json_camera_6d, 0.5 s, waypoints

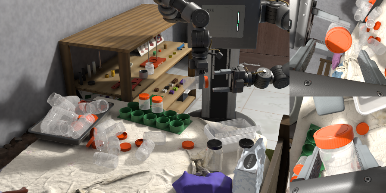R 242 -58 1602, 4 90 44, 12 43 -89, 54. L 318 -67 1600, -100 7 -3, 4 85 52, 76. Base. Camera 923, -5 -90 -44
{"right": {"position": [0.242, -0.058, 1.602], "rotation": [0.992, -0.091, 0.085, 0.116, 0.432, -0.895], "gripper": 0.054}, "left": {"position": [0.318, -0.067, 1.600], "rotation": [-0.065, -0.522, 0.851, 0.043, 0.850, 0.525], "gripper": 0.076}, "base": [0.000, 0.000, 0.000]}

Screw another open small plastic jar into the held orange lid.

{"right": {"position": [0.235, -0.056, 1.601], "rotation": [0.924, 0.133, -0.359, -0.380, 0.424, -0.822], "gripper": 0.044}, "left": {"position": [0.329, -0.067, 1.601], "rotation": [-0.077, -0.875, 0.478, 0.007, 0.479, 0.878], "gripper": 0.076}, "base": [0.000, 0.000, 0.000]}
